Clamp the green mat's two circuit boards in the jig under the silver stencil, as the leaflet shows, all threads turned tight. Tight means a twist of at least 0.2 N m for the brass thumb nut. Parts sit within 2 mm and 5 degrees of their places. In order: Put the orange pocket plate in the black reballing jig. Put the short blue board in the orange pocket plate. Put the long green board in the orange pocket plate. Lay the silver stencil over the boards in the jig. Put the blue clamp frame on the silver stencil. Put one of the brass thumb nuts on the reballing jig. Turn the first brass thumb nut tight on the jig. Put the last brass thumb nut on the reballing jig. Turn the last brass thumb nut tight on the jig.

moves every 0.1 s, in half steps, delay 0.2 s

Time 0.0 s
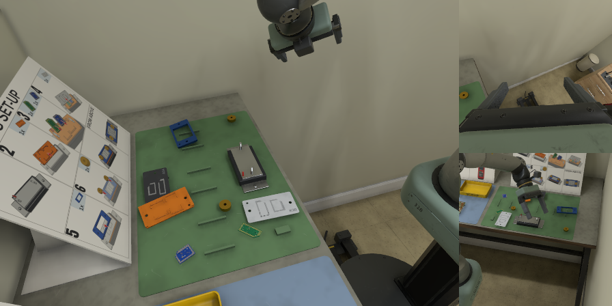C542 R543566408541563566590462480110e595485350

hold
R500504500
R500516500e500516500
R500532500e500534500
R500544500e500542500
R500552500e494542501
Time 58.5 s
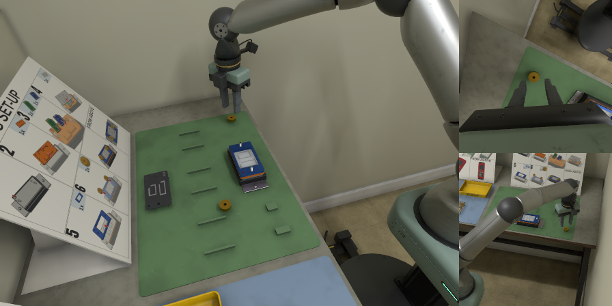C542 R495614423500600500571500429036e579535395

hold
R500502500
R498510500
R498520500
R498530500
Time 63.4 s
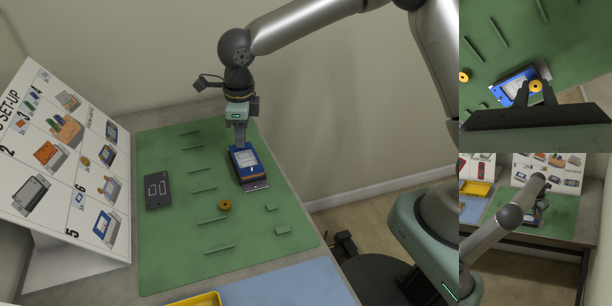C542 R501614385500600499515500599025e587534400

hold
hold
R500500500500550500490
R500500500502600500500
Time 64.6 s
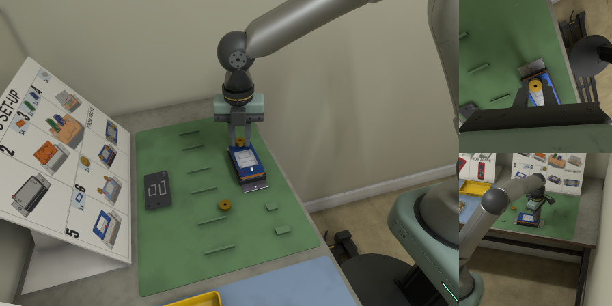C542 R500615384500600500598500481024e585524384

R500500502500616500500
R500500502500616500500
R500500502500614500500
R500500502500614500500
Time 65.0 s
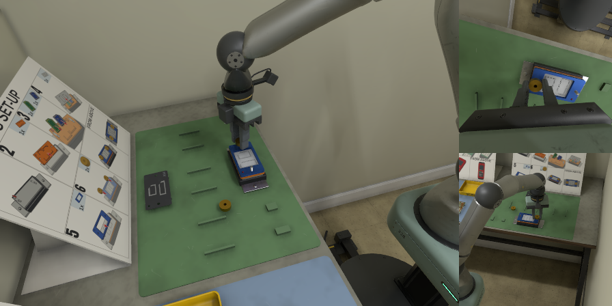C542 R500615385500600500547500412024e583521377

R500500502500616500500e493496481
R500500502500616498500
R502500502500616500500
R502500502502616500500
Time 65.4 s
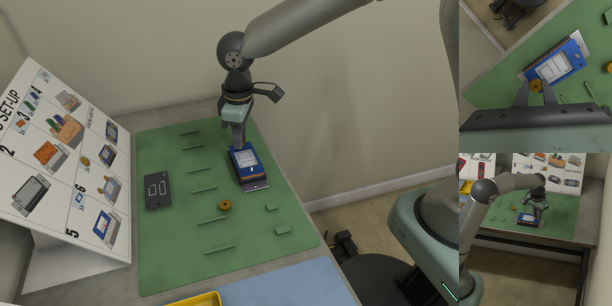C542 R500615385500600500460500408024e582520371

R502500500500614500500
R502498500500616500500
R502498500500616500500e496498487
R502498500500614500500
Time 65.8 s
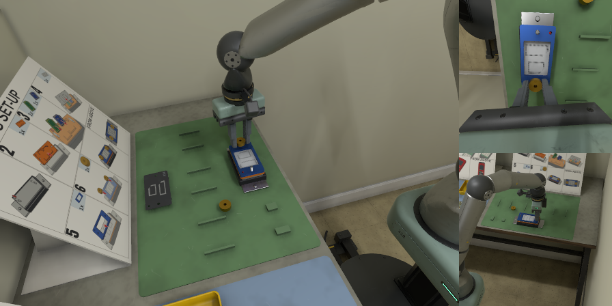C542 R500615385500600500403500474024e580518365

R502498500500614500500
R502498500500616500500
R502498500500616500500
R500498500500608500500
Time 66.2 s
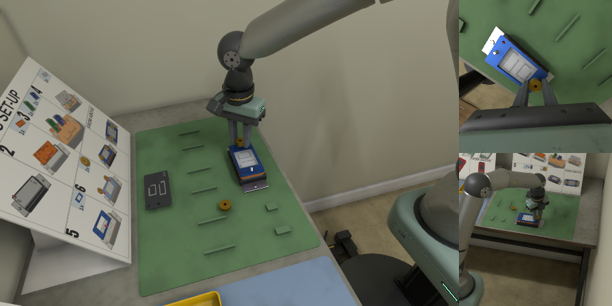C542 R501615385500600500419500559024e579518361

R500498500500566500500
R500498500500522500500
hold
hold
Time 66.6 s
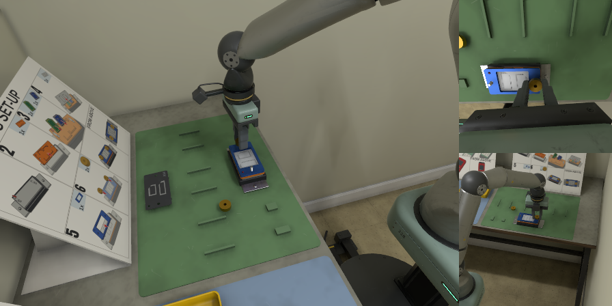C542 R501615385500600500469500595024e578518357

R500498500500454500511
R500498500500406500500e508500521
R500500500500390500500
R500502500500392500500
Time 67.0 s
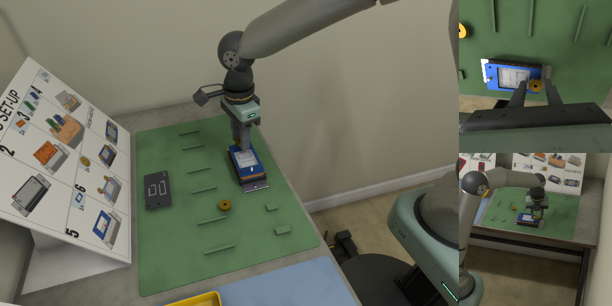C542 R501615385500600500447500585035e578518358

R500502498500392500500
R500500500500390500500
R500500500500390500500
R500500500500390500500e506504525
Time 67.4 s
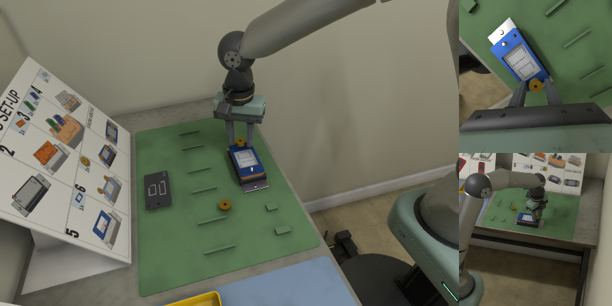C542 R501615385500600500401500517035e580518362

R500502500500392498500
R500502502500392498500
R500500498500392500500
R500498500500392500500
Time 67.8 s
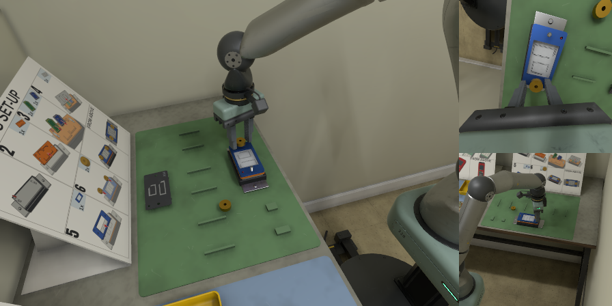C542 R501615385501600500422500437035e581519367

R500500500500390500500e509506527
R498502500500390500500
R500500500500392500500
R500500498500392500500
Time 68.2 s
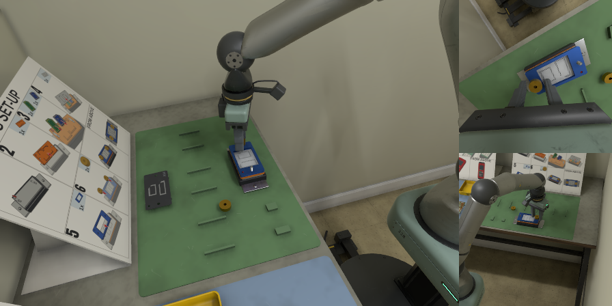C542 R501615385500600500496500400035e582520372

R500500500500390500500
R500500502500390500500e508512535
R500500500500392500500
R500502500500392500500
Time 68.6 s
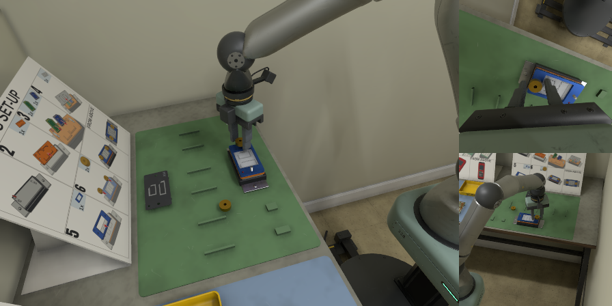C542 R500615385500600500572500431035e583521377

R500500498500392500500
R500500502500390500500e507518539
R498500500500390500500
R500502500500392500500
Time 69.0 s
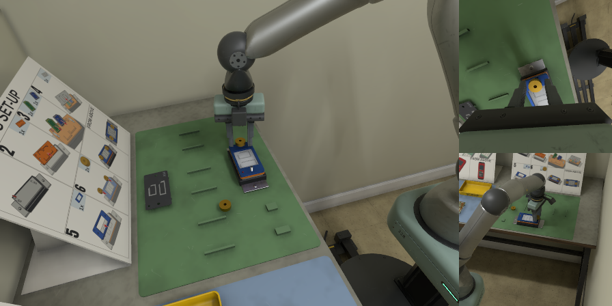C542 R500615385500600500600500508035e585524384

R500502500500392500500
R500500500500400500500e505528542
R500500500500438500500
R500500500500480500500
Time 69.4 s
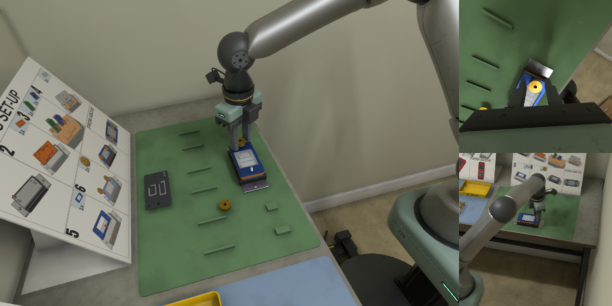C542 R500615385500600500561500579035e586529393

hold
R500500500
R500500502500508500479
R500500500500550500500
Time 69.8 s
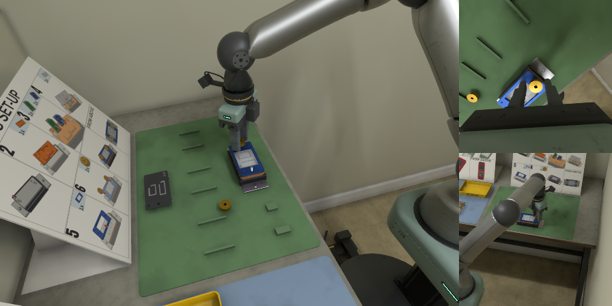C542 R500615385500600500545500589035e587531397

R500500498500594500500
R500500500500612500500
R500500500500616500500
R500500500500616500500e494480463
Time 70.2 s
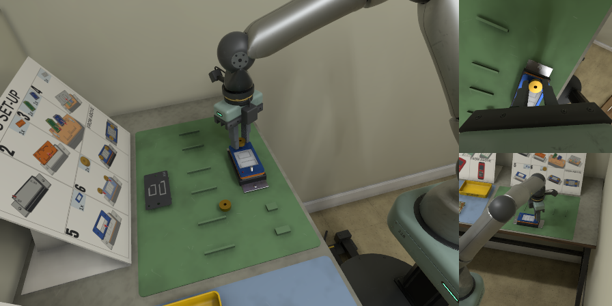C542 R500615385500600500582500557025e586528392

R500500500500616500500
R500500500500616500500
R500500500500616500500
R500500500500616500500e493490471
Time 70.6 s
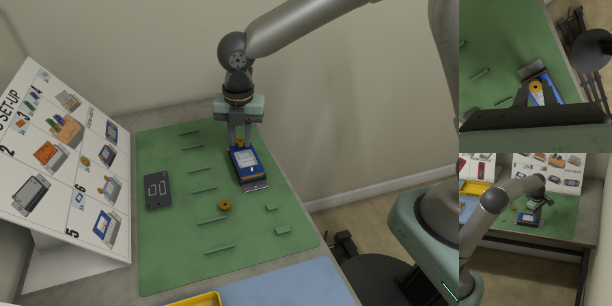C542 R500615385500600500596500471025e585523383

R500500500500614500500
R500500500500614500500
R500500500500616500500
R500500500500616500500
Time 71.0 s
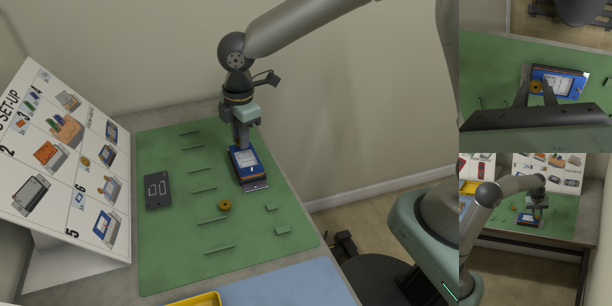C542 R500615385500600500538500407025e583521376

R498500500500616500500e495496481
R498500500500616500500
R500500500500616500500
R500500500500616500500
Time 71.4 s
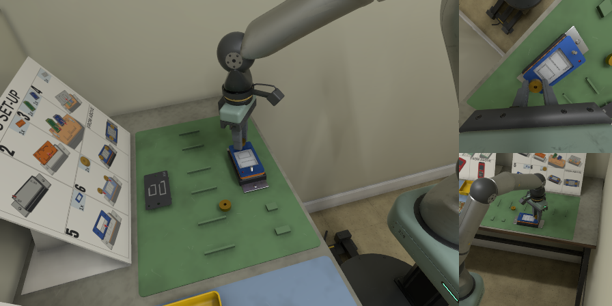C542 R500615385500600500451500413025e582519370

R500500500500616500500
R500500500500614500500e495498485
R500500500500614500500
R500500500500616500500
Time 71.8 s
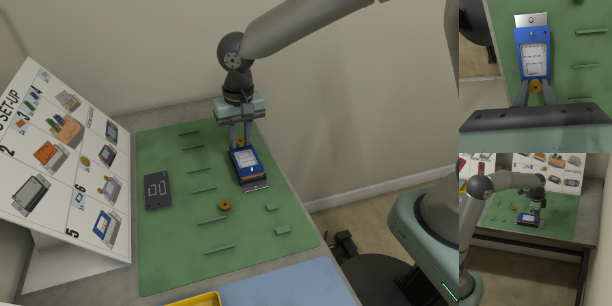C542 R500615385500600500401500484025e580518364

R500500500500616500500
R500498500500616500500
R500498500500616500500
R500498500500616500500e496500487
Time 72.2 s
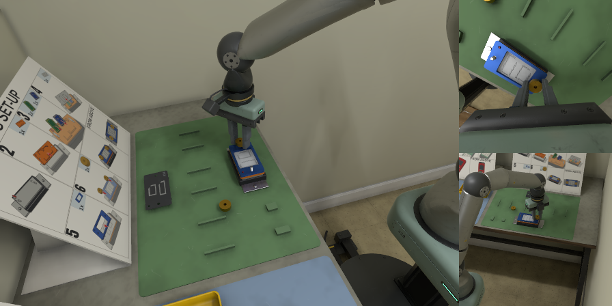C542 R500615385500600500426500567025e579518360

R500498500500606500500
R500498500500564500500
R500498500500522500500
hold
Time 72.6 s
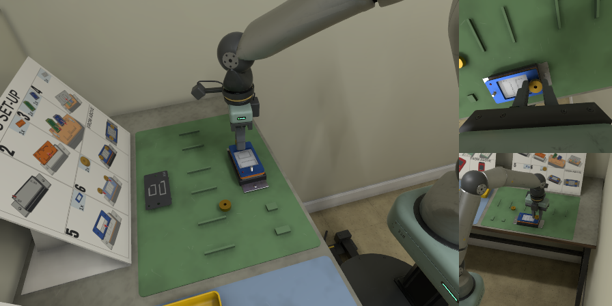C542 R500615385500600500498500600025e577518357

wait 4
R500496500
hold
hold
R500496500500450500510
R500496500500400500500
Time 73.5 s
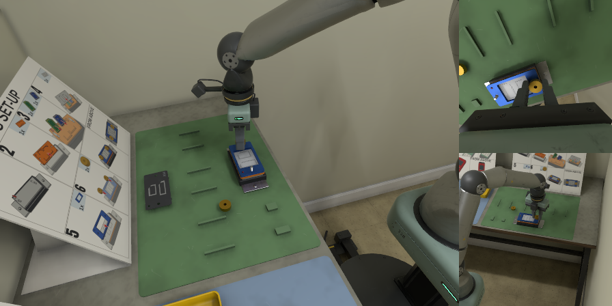C542 R500615385500600500502500600025e577518356

R502498500500386500500
R502502500500384500500e506500523
R500500500500384500500
R500500500500386500500
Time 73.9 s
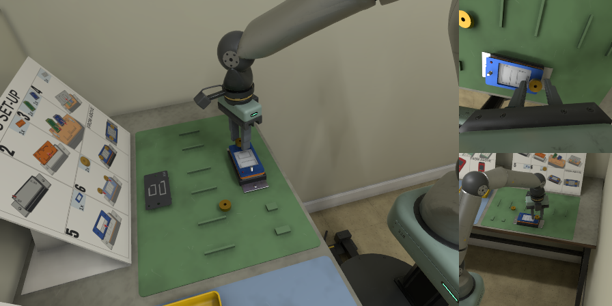C542 R500615385500600500436500577035e578518358

R500502498500384498500
R500502502500384498500
R500500502500386500500e508504525
R500498500500386500500
